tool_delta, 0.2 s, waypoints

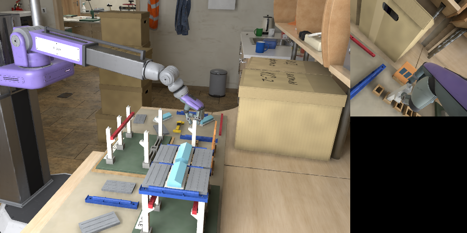R 94 522 1201, -1 100 0, 99 1 -17, 4, tips 15 31 122, 16 64 122, 7 36 86, -8 31 78, -18 32 70. Base. Camera 673, 1 38 92, 100 -2 0

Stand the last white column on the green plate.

R500500500500500500496t501511496i501491498m500499496r500499496l501500497 B500500500
